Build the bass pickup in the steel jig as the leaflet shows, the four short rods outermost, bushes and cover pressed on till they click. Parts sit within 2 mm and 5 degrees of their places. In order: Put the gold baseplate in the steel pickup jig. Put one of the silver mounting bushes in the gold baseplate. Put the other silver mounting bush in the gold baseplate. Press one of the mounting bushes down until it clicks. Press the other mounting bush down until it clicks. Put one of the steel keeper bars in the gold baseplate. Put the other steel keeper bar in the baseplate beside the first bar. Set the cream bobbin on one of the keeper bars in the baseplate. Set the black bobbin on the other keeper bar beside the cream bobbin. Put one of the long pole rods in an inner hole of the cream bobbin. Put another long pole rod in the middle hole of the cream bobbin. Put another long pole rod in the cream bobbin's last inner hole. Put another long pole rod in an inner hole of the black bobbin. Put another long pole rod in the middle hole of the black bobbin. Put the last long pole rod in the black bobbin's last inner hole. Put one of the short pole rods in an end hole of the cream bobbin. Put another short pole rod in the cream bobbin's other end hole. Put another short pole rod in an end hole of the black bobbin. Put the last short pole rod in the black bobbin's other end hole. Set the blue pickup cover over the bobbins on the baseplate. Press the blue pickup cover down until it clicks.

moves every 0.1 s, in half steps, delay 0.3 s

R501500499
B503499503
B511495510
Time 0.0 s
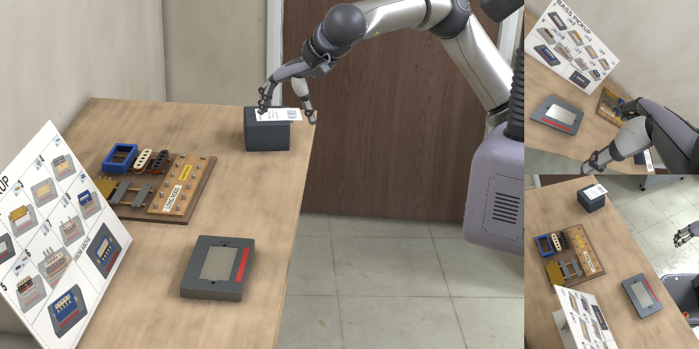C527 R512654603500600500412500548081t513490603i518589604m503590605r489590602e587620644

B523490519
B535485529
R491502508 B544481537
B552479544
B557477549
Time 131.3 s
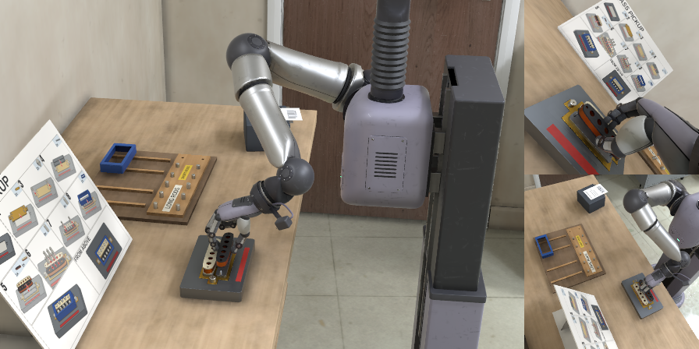C527 R484723603481598503403480511020t513523605i520555605m505555605r491536547e495648662

R500504500
R500504500
R500504500
R500504500
hold
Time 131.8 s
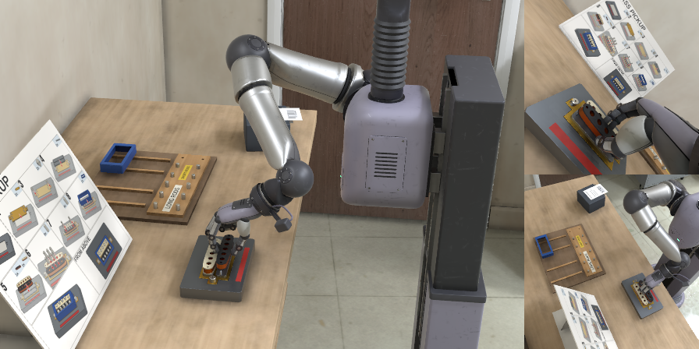C527 R484724603481598503402481511020t513523605i520555605m505555605r491536547e495648661

hold
hold
R501500499t500509498i500496500m500496499
Rt500503500i500499500m500499500
Rt500499500i500501500m500501500
Rt500498500i500502500m500502500
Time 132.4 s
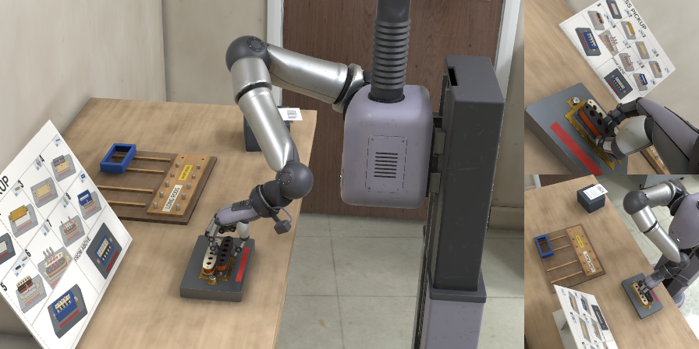C527 R484725603481598503402481511020t513523605i520555605m505555605r491536547e494649661

Rt500498500i500503500m500503500
Rr500500501
Ri500501500r500499503
Rr500498505
Rr500498506
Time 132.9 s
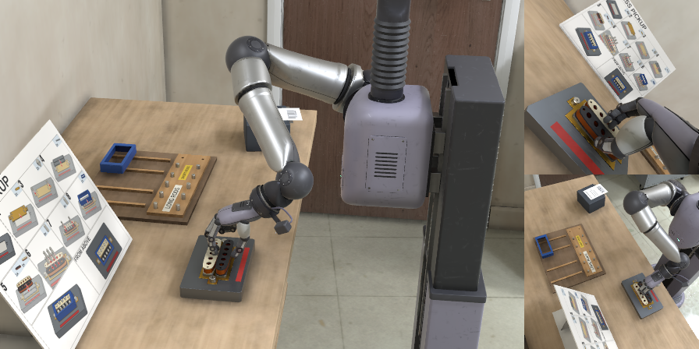C527 R484725603481598503402481511024t513521605i520557605m505557605r491536547e494649661

Rr500499505
Rr500500504
Ri500501500
R500500500
hold
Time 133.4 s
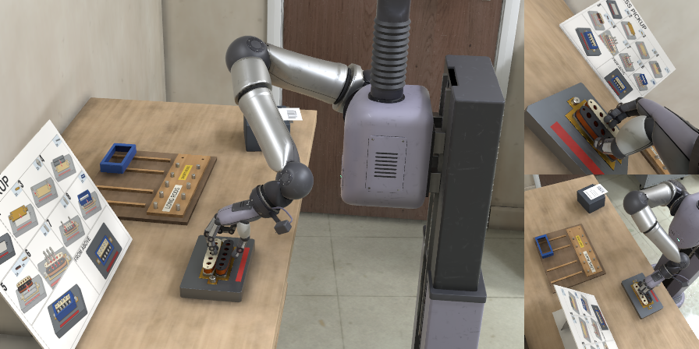C527 R484725603481598503402481511026t513520605i520559605m505559606r491534553e494649661

hold
R500480500t500506500i500495500m500494500
R498458504
R486442526500500497500i500494500
R472440555500500494500t500504499i500498500m500498499
R455456587498500491500t500501500i500498500m500499500
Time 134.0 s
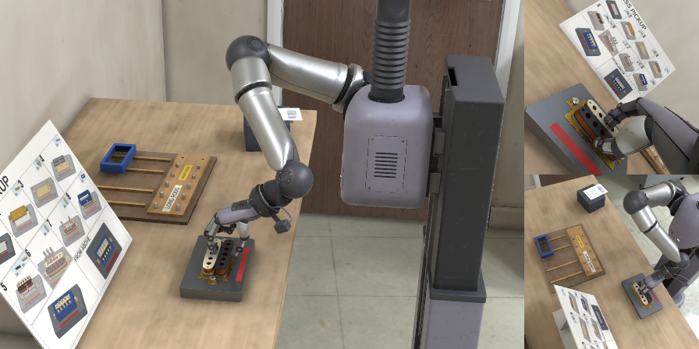C527 R484724603481598503402481511023t513522605i520557606m505556606r491534555e495649661

R445476609498502489500e519488640
R439490620498502489500e527502649
R437496624499502487500
R437498624499502487500
R437500624498502486500
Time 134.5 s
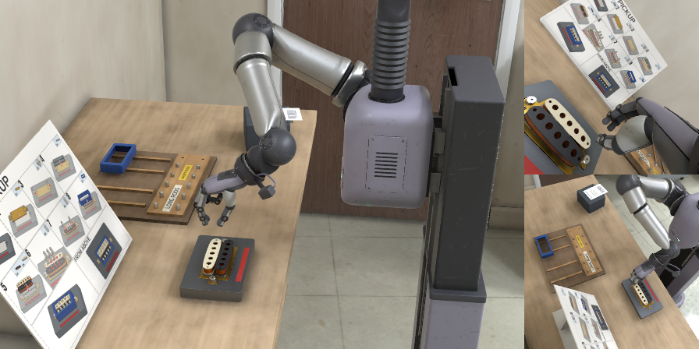C527 R477715617486599502402486511014t513526605i520553605m505553606r491534555e497643679

R436500623498502486500
R438504622498502489500
R444526608499500490500e546536580
R455550590499500493500e530548559
R470564559500500494500
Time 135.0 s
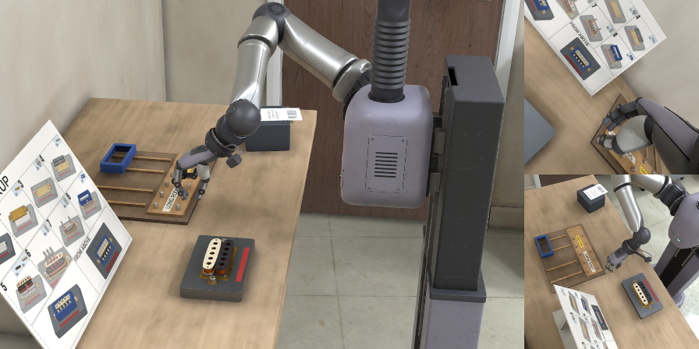C527 R464715643496600500401496513014t513526605i520553605m505553606r491534555e507645706

R484562530
R495542510
hold
hold
hold
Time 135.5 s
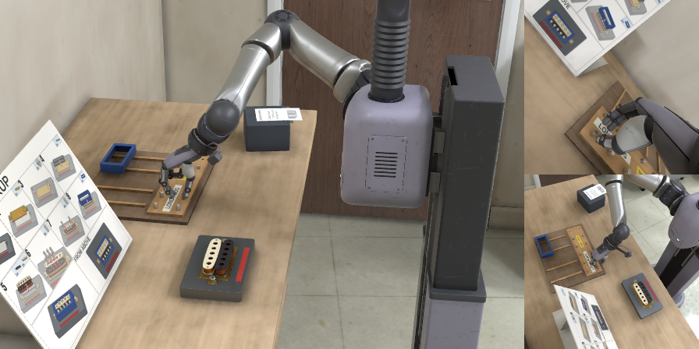C527 R457725658500600500401500513014t513526605i520553605m505553606r491534555e513653718

hold
hold
R500498497
R499498496
hold
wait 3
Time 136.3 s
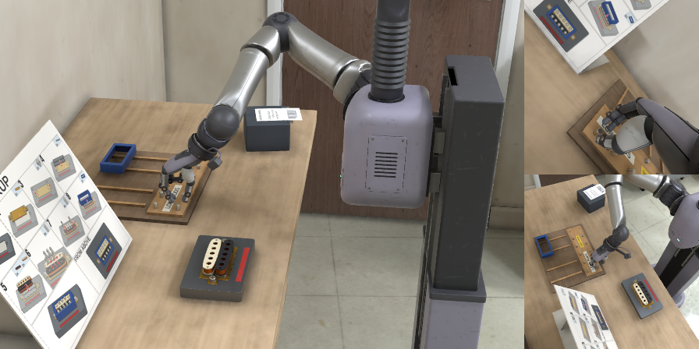C527 R457727658500600500401500513014t513526605i520553605m505553606r491534555e512654718

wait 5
R500506497
R499516496
R499522496
R499520499
R499514499
R501506499
hold
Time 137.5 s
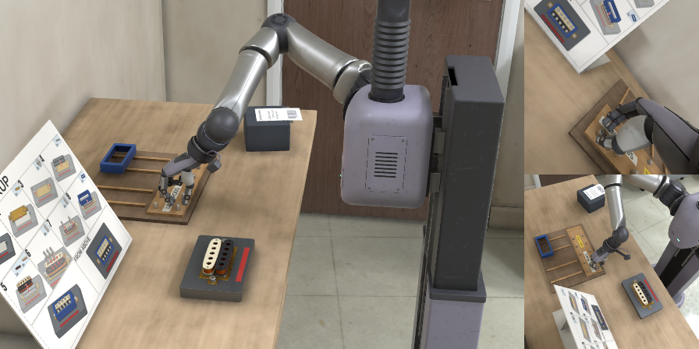C527 R456729657500600500401500513014t513526605i520553605m505553606r491534555e511655717

hold
hold
Rt500506500i500495500m500495500
Rm500494500
Rt500507500i500494500m500494500
Rt500507500i500494500m500494500
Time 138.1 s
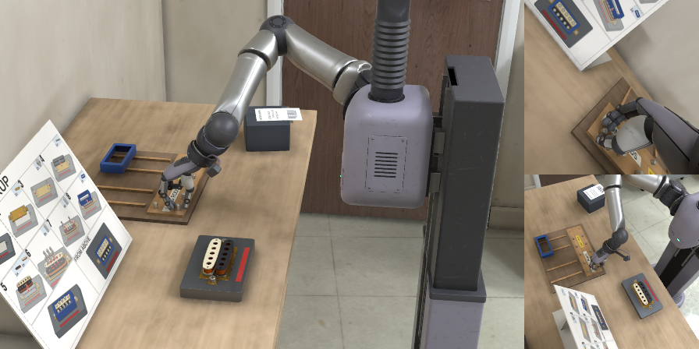C527 R456731657500600500401500513014t513526605i520553605m505552606r491534555e511655717

Rt500502499i500494499
Rt500505498i499498499m500498499
Rt500510496i499498498m499497497r500500498
Ri499499499
Ri499497499r500500498
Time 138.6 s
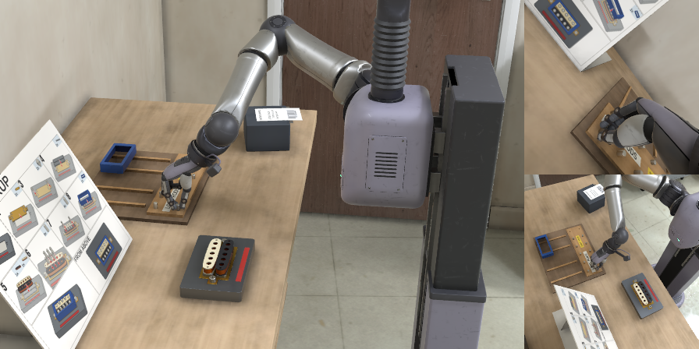C527 R456730657500600500401500513003t513530606i521545606m506546607r491534555e511655717

Rt500507498r500500498
hold
R501488499r500500498
R501470499
R503444492r500500498
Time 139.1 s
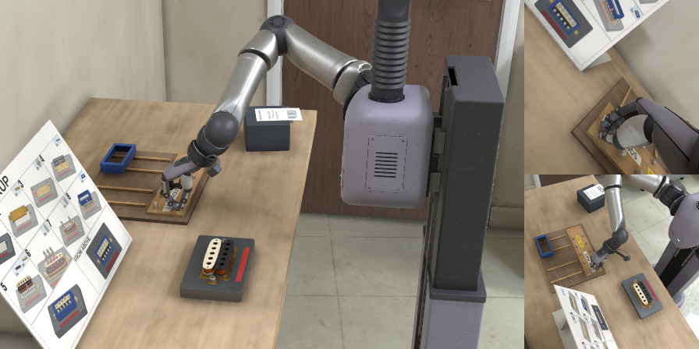C527 R456730657500600500401500513001t513533605i520547606m505546605r491534553e511655717

R508420482
R518410460
R532416431r500501499e492456467
R544440406
R551464389
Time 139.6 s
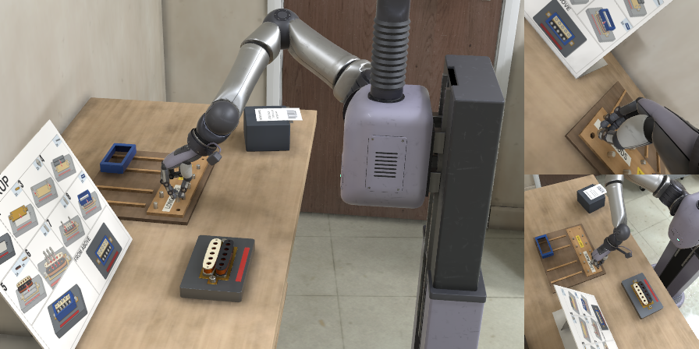C527 R457721656500600500401500513001t513533605i520547606m505546605r491534550e513652717

R555484379
R557494375
R558498374
R557500375
R555510382500498500500
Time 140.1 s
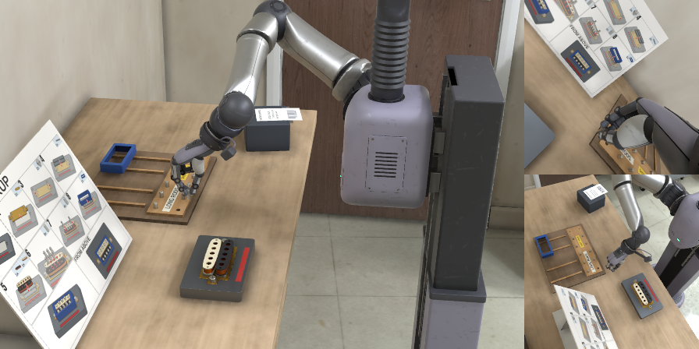C527 R466712636500600500401500513001t513533605i520547606m505546605r491535549e507643705

R552524391e467512389
R541540414
R525550447
R511544476
hold
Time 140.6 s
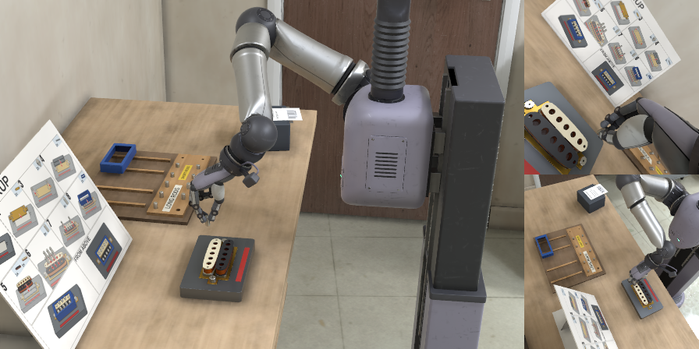C527 R476714612500600501401500512001t513533605i520547606m505546605r491535549e499640682

R501512499
Rt499506498i499496498r500500499
hold
hold
hold
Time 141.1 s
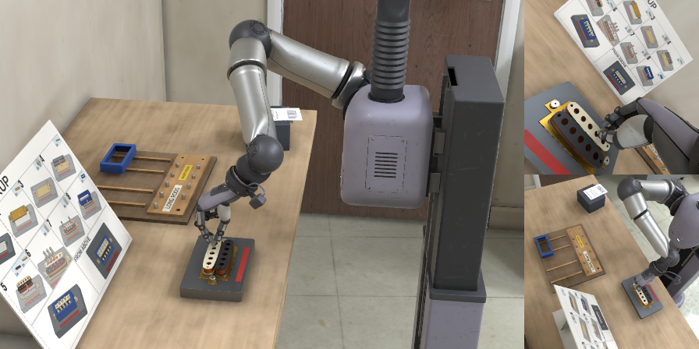C527 R478720608500600500401500512001t513533605i520547606m505546605r491535549e496645674

hold
R501500501
hold
hold
hold
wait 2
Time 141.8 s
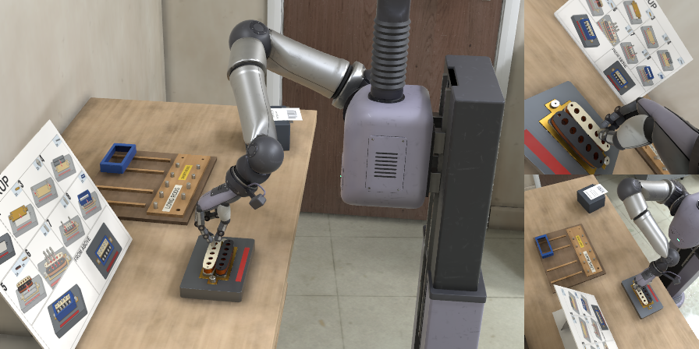C527 R478721608500600500401500512001t512533605i520546605m505546605r491535548e496645674

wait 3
R501500499501500504500
R504500499502500509500
R506500497502500511500
R507502499502500511500
R504504499502500509500
hold
R501504499
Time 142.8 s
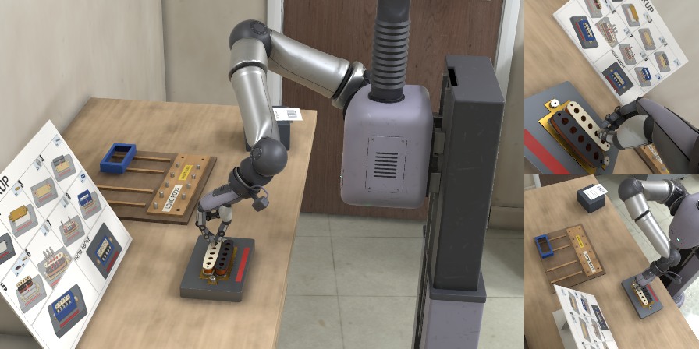C527 R479721608496600501401496512001t512533605i520546605m505546605r491535548e496644672

R501506499
R501508499
R500508500
R500510500
R500512500
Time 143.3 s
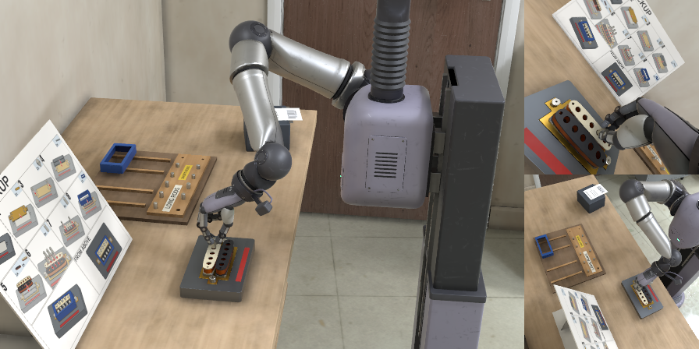C527 R479722608493600502401493512001t512533605i520546605m505546605r491535548e496644670

hold
hold
hold
R501500499
hold
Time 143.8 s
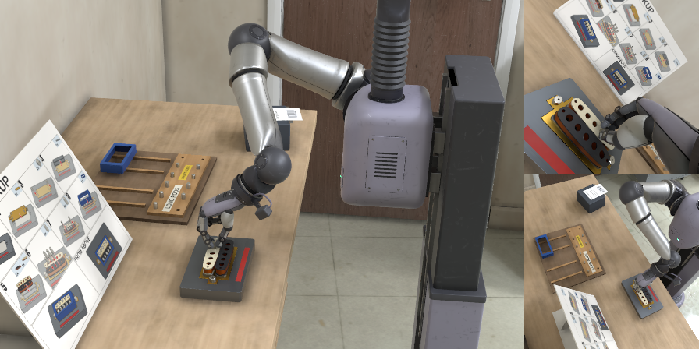C527 R479724608493600502401493512001t512533605i520546605m505546605r491535548e495645670

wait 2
Rt500505498i499497499m500497499
R501496499t500502500i500499500m500499500
Rt500499500i500501500m500501500
R500492500t500498500i500502500m500502500
R500476500t500497500i500504500m500504500
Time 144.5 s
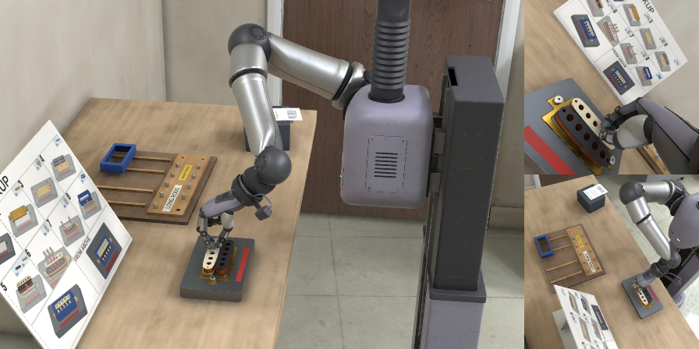C527 R479724608493600502401493512001t512533605i520546605m505546605r491535548e495645670

R497458506t500496500i500505500m500505500
R482446527t500495500i500505500m500505500r500499503
R463446555499500499500i500502500m500503500r500499505
R444460584499500496500i500501500
R430478604r500500504
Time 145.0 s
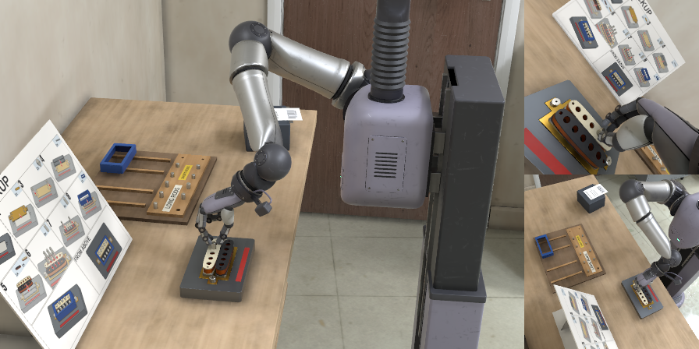C527 R479721608493600502401493512008t512529605i520550605m505550605r491535548e496644671

R422492614499500496500m501500500
R419498616499502496500e533520613
R421498615499502496500r500500501e536524605
R419500616499502496500e538526595
R419502616499500496500e538526584
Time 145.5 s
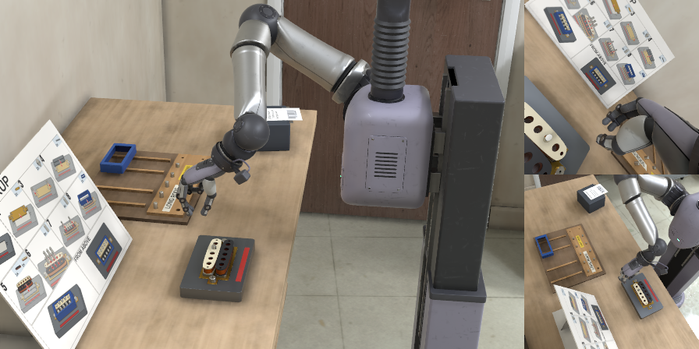C527 R468714624495600501401495512014t512526605i520552605m505553605r491534554e501641690

R422508614499500496500e535528571
R431532600e522536553
R444556581500500497500e508542536
R464570552
R482566527
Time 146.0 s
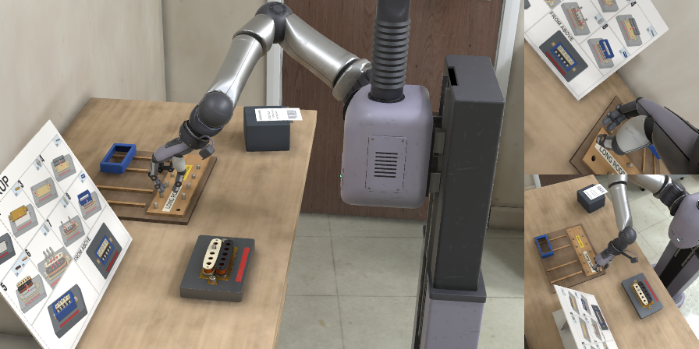C527 R452714648499600500401499513014t512526605i520553605m506553605r491534555e509646709

R494544508
R500522500
hold
hold
hold
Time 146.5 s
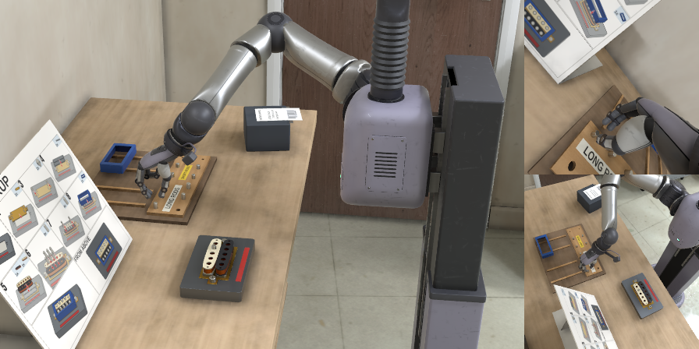C527 R444726660500600500401500513014t512526605i520553605m506553605r491534555e509653714

hold
hold
hold
R502498496
hold
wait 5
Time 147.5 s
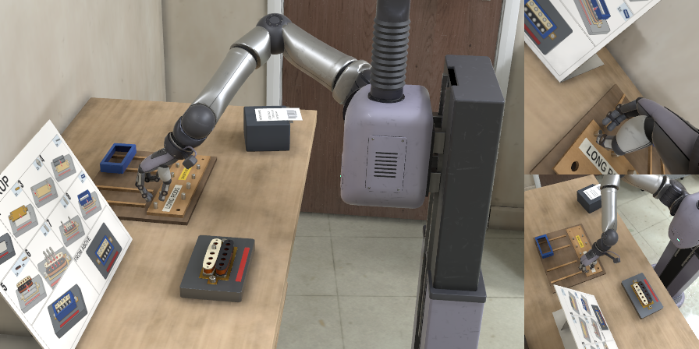C527 R444727659500600500401500513014t512526605i520553605m506553605r491534555e509653713

hold
hold
hold
R501512499
R501524499
R501526499
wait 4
Rt500506500i500496500m500495500
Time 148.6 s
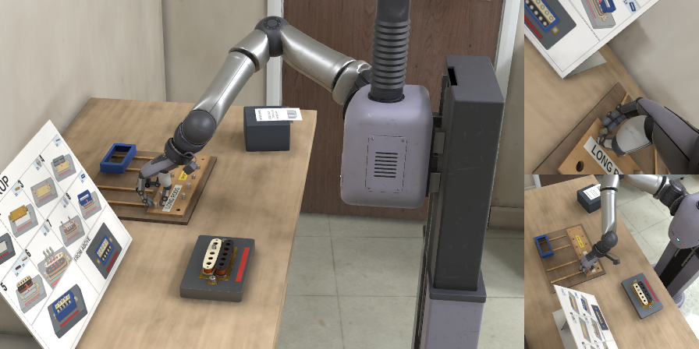C527 R444730659500600500401500512014t512526605i520553605m506553605r491534555e508655713

R500498500
Rt500506500i500495500m500494500
Rt500506500i500495500m500494500
Rt500503500i500495500m500494500
Rt500501499m500499499
Rt501507497i499498499m499498498
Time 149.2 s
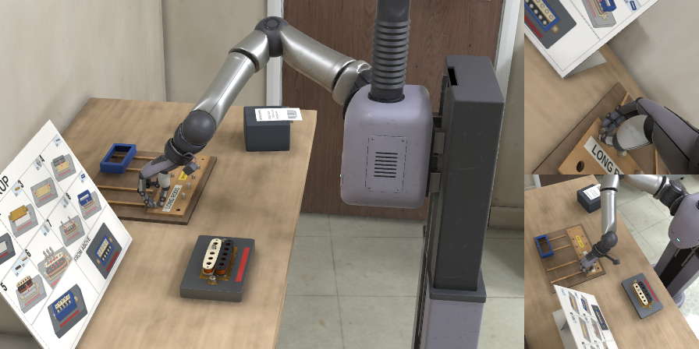C527 R444730659500600500401500513005t512531605i520549605m506548606r491534555e508655713

Rt501511497m499497498r500500498
Rt501509497m499497499
Rt501506498r500500498
Ri499496499m500498499r500500498
Rt500505499r500500498
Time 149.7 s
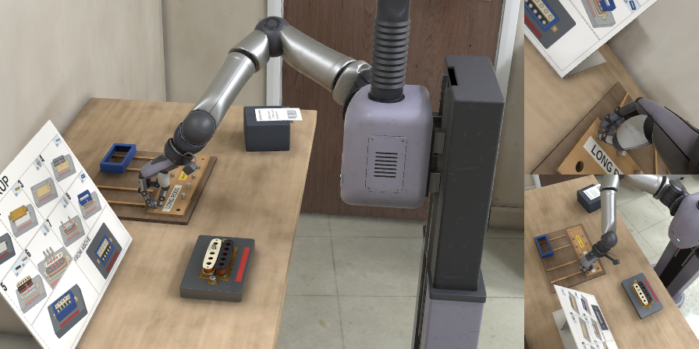C527 R444730659500600500401500513002t513532605i520547606m505546605r491534555e508655713

hold
hold
R500480497
R502460496
R506430489
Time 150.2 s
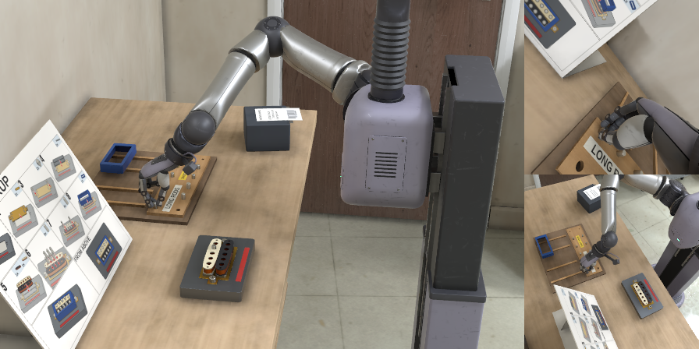C527 R444730659500600500401500513001t513532605i520548606m505545605r491534552e508655713

R515412475
R532410449e509456486
R549422423e497458470
R561450401
R568472390
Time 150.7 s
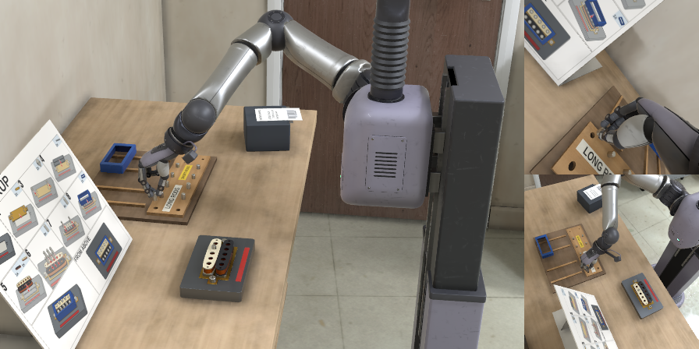C527 R445722658500600500401500513001t512533605i520548606m505545605r491534551e510650713

R571490384
R572496383
R572500383t500506498i499495498m500499500r500501499
R572500383
R574500385500498500500t500507498r500501498e471492399
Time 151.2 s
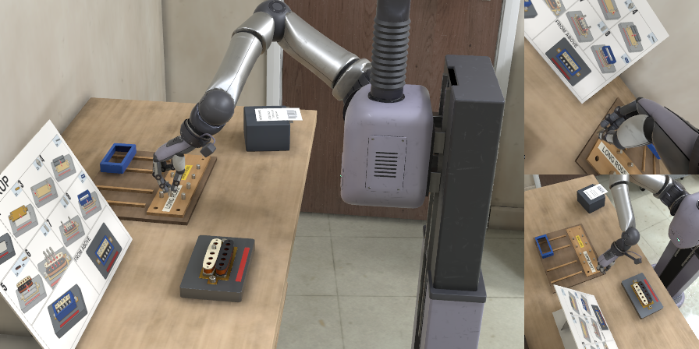C527 R456711640500600500401500513001t512533605i520548606m505545605r491534551e507643704

R574502385m500497499
R567516393
R558532407
R541546435
R523548466
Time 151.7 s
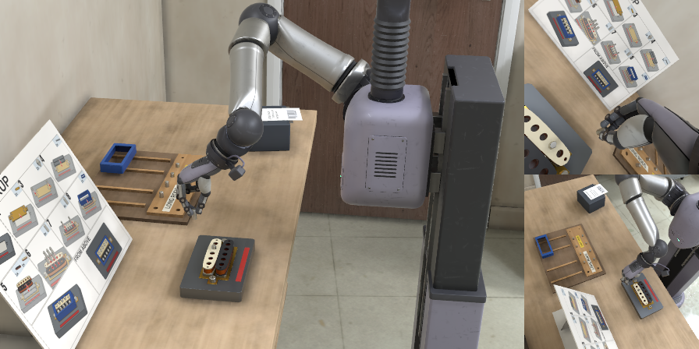C527 R470711616500600500401500512001t511533605i520547605m505546606r491535550e500639684

R509536486t502506498m500498499
R503520497t502505499
Rr500500501
Rt501505498i499497499
Rm500499499
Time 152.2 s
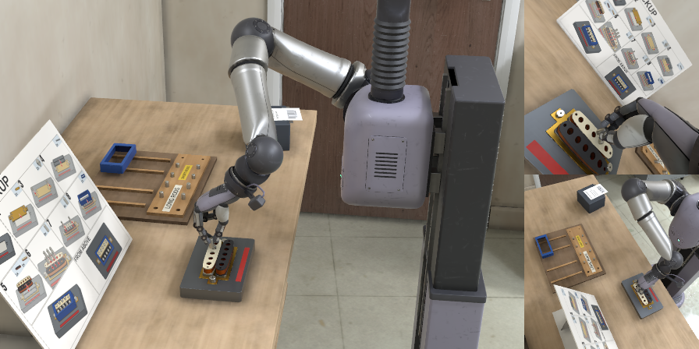C527 R478719603500600500401500512001t511533605i520547605m505546606r491535549e497642669

hold
hold
hold
hold
R500500503
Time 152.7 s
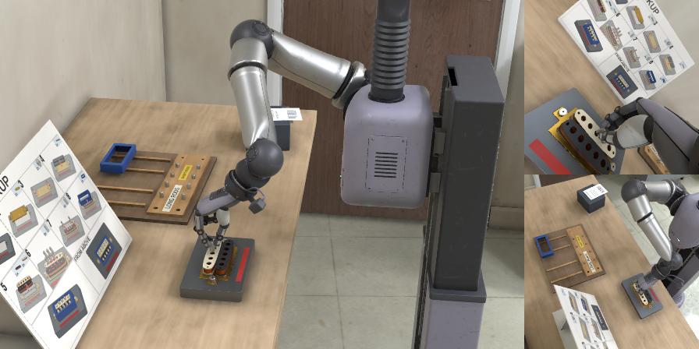C527 R478720603500600500401500512001t512533605i520547605m505546606r491535550e496643669

hold
hold
R501498499
hold
hold
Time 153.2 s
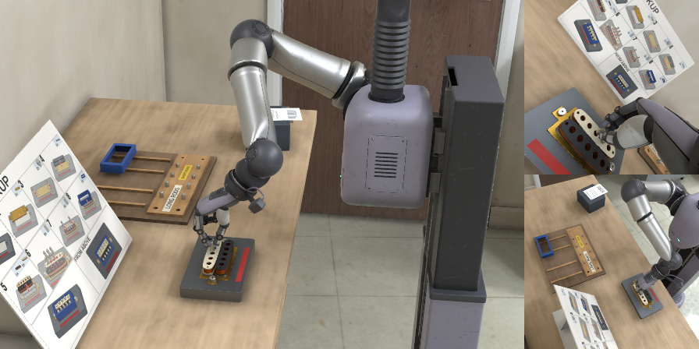C527 R478720604500600500401500512001t512533604i520547605m505546605r491535550e496643669

hold
R500500500
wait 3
R501500499500500503500
R503502500500500506500
R503504500
R503506500
R501506499
R501506499
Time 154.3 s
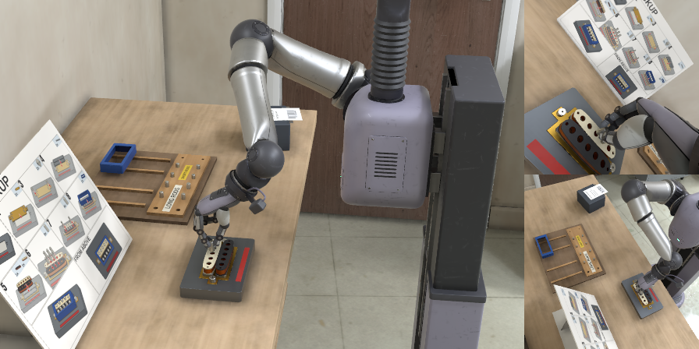C527 R478721604498600500401498512001t512533604i520547605m505546605r491535550e497643669

R501506499
R501508499
R501510499
R501512499
hold
